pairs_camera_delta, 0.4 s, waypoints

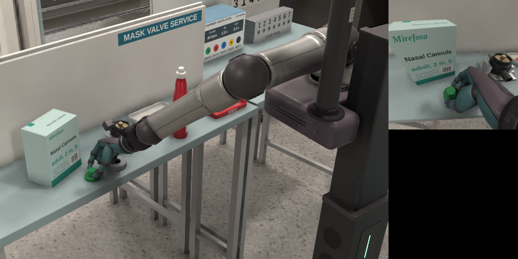R -288 116 1522, -54 82 18, -44 -46 77, 21, tips 15 21 124, 15 72 125, 7 44 74, -10 40 66, -21 40 59. Base. Camera 1784, 3 -87 -50

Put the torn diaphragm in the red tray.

position x=+6 y=-33 z=-7 rotation rx=+0.0 ry=+0.5 rz=+0.2 grip=-1 thumb thumb_x=+0 thumb_y=-1 thumb_z=+0 index index_x=+0 index_y=+0 index_z=+0 middle middle_x=+0 middle_y=+0 middle_z=+0 ring ring_x=+0 ring_y=+0 ring_z=+0 little little_x=+0 little_y=-1 little_z=+1
